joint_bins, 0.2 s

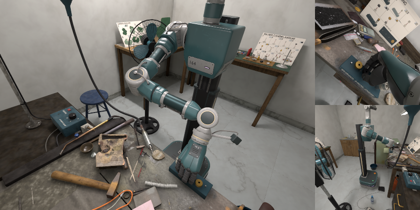R joints 65 -5 -97 92 -152 86 -90, 434 236 841, 0 0 -100, 98 20 0, 15, tips 16 32 124, 21 63 125, 3 61 126, -13 57 122, -27 59 110. Torso joints 711. Base. Camera 765 334 1371, -62 -53 -58, -68 74 5

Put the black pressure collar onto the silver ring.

130 128 130 130 130 130 128 0 128 128 128 128 128 128 128 128 128 128 128 128 128 128 128 128 128 128 128
